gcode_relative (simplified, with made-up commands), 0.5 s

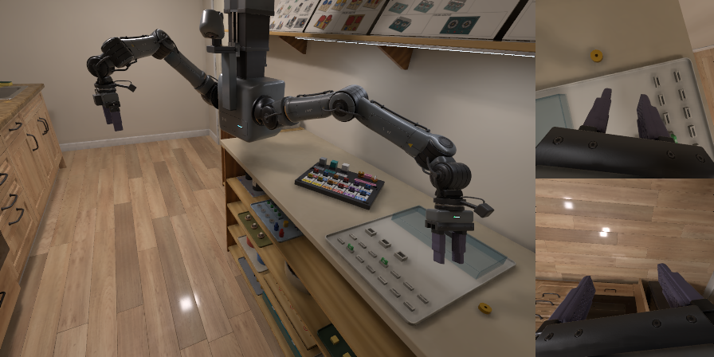R 566 -113 232, 0 0 -100, 0 100 0, 94. L 112 975 90, 30 37 -88, 78 -62 0, 40. Base. Camera 813 1037 572, -60 -64 -47, -75 66 5

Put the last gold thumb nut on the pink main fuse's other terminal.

T2 G91 G1 X3.1 Y88.6 Z-29.3 A12.5 B-9.4 C22.6 S39.9
